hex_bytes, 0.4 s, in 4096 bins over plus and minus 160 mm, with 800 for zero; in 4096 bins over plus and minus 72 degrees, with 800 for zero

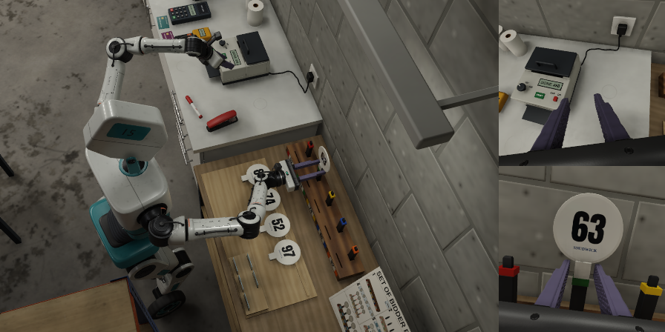R 376 1911 1042, 95 0 30, 30 1 -95, 42. L -25 1699 1416, 48 79 39, 62 0 -78, 44. Base. Camera 2058, 4 88 48, 100 -4 0

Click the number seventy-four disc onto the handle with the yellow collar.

801807773800800800AB4800800800800800800A7D800800800
